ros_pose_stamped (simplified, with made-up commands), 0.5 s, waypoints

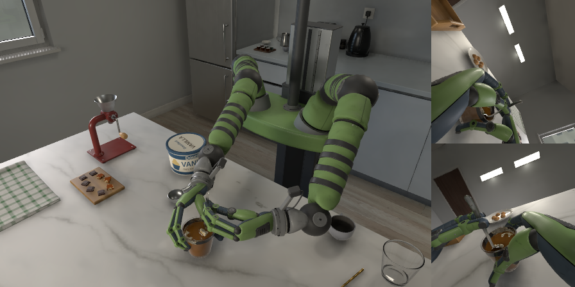R 871 303 40, 36 73 -58, 93 -30 19, 80, tips 13 -11 143, 24 84 144, 6 83 144. L 840 305 133, 21 -98 7, -98 -21 7, 0, tips 15 -34 146, 22 -47 144, 8 -47 144. Camera 1239 728 661, -61 -60 -52, -69 72 -3
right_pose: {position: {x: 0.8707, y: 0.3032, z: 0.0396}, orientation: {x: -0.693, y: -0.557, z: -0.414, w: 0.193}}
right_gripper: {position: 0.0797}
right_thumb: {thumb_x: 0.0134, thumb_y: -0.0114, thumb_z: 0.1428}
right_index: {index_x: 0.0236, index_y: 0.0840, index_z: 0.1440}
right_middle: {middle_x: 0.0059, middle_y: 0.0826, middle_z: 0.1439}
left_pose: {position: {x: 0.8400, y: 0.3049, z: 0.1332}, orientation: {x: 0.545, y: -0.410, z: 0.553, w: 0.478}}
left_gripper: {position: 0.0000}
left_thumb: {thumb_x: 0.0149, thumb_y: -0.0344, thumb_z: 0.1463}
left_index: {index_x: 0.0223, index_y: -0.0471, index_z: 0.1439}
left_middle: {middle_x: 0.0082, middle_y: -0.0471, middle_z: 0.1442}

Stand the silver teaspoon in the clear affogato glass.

right_pose: {position: {x: 0.8706, y: 0.3032, z: 0.0402}, orientation: {x: -0.694, y: -0.557, z: -0.414, w: 0.193}}
right_gripper: {position: 0.0645}
right_thumb: {thumb_x: 0.0148, thumb_y: -0.0019, thumb_z: 0.1454}
right_index: {index_x: 0.0229, index_y: 0.0742, index_z: 0.1429}
right_middle: {middle_x: 0.0059, middle_y: 0.0774, middle_z: 0.1428}
left_pose: {position: {x: 0.8400, y: 0.3045, z: 0.1250}, orientation: {x: 0.548, y: -0.410, z: 0.551, w: 0.478}}
left_thumb: {thumb_x: 0.0158, thumb_y: -0.0620, thumb_z: 0.1419}
left_index: {index_x: 0.0195, index_y: -0.0338, index_z: 0.1374}
left_middle: {middle_x: 0.0049, middle_y: -0.0347, middle_z: 0.1365}
